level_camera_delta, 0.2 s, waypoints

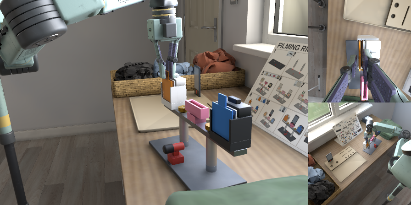R 28 158 817, 1 100 1, 94 -1 34, 12. Base. Camera 376, -1 29 96, 100 5 0

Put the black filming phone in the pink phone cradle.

R500498500500500500502 B500500500
